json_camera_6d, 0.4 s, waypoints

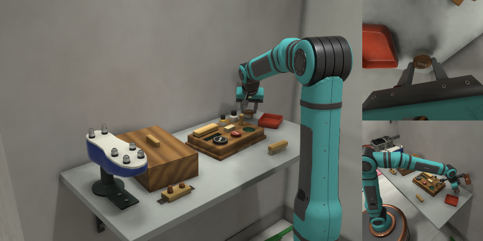R 296 -46 1665, 9 65 75, -99 -4 15, 45. Camera 640, -2 -92 -38
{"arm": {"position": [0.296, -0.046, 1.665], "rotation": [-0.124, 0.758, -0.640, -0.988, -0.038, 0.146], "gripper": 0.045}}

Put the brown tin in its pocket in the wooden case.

{"arm": {"position": [0.289, -0.100, 1.601], "rotation": [-0.038, 0.759, -0.650, -0.998, 0.000, 0.058], "gripper": 0.035}}
